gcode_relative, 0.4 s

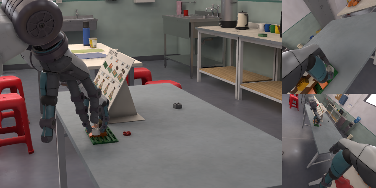R 385 -539 295, 1 0 -100, 66 75 0, 119, tips 21 -14 152, 30 130 154, 6 130 155. L 568 183 60, 0 0 -100, -94 34 0, 12, tips 22 -36 153, 23 -82 154, 9 -56 79. Base. Camera 278 -1437 554, 27 94 -22, 96 -28 -2

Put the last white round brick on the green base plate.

T2 G91 G1 X-0.9 Y0.6 Z-5.9 A0.0 B0.0 C0.0 S0.0
